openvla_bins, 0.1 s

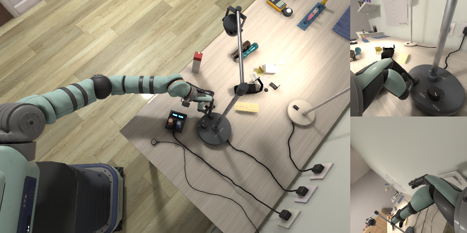R 0 413 352, 20 -95 24, 98 21 -1, 81, tips 13 -10 103, 18 89 104, 3 90 105. L 146 -9 921, 30 81 50, -91 40 -10, 0, tips 18 -37 68, 15 -37 104, 5 -36 62. Camera 1546, 1 -31 -95

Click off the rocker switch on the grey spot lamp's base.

128 128 128 128 128 128 255 128 128 128 128 128 128 128 128 128 128 127 126 128 128 128 0 128 128 128 128 128 128 128 128 128
